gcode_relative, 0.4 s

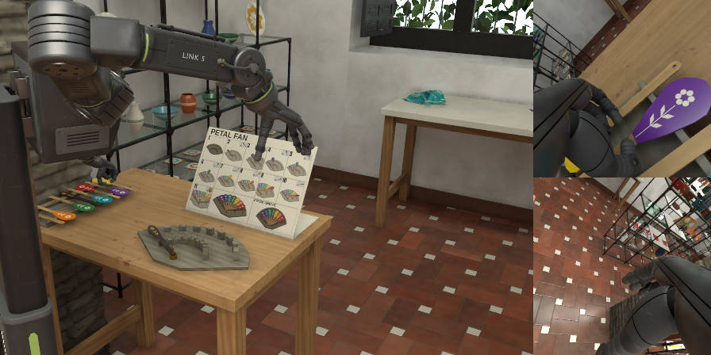R 336 -450 1300, 0 0 -100, 100 0 0, 81, tips 13 -10 103, 18 89 104, 3 90 105, -11 90 102, -24 88 86. L 289 603 876, 0 0 -100, -90 -44 0, 9, tips 14 -24 91, 15 -56 92, 5 -36 63, -8 -34 56, -18 -33 50. Base. Camera -235 -1300 1639, 50 79 -36, 85 -53 2

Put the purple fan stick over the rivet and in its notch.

T2 G91 G1 X1.6 Y2.9 Z-12.8 A0.0 B0.0 C0.5 S9.6
